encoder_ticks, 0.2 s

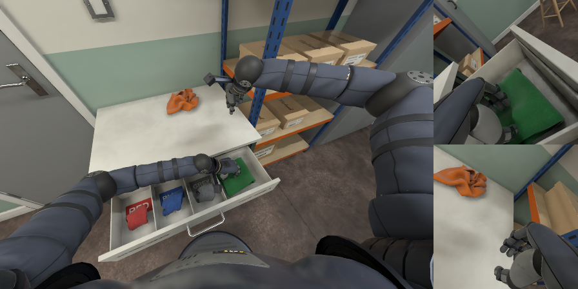R joints 97 35 -94 101 -119 75 -109, 598 -105 982, 0 0 -100, 100 1 0, 24, tips 15 27 124, 21 66 125, 4 67 125, -13 67 121, -28 68 110. L joints 50 20 -87 96 46 -40 8, 422 -98 715, 4 -10 -99, -30 95 -10, 34, tips 15 -22 124, 21 -71 125, 4 -71 125, -13 -72 122, -27 -74 110. Torso joints 650. Base. Head -5 52. Camera 125 -7 1355, 61 -5 -79, -9 -100 0
3148,2444,979,3200,692,2898,807,24,15,27,124,21,66,125,4,67,125,-13,67,121,-28,68,110,2621,2277,1054,3138,2571,1589,2138,34,15,-22,124,21,-71,125,4,-71,125,-13,-72,122,-27,-74,110,650,0,0,2048,1991,2639

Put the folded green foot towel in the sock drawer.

3148,2444,979,3200,692,2898,807,24,15,27,124,21,66,125,4,66,125,-13,67,121,-28,68,109,2624,2280,1056,3145,2575,1584,2139,35,15,-22,124,21,-71,125,4,-71,125,-13,-71,122,-27,-73,110,650,0,0,2048,1992,2639
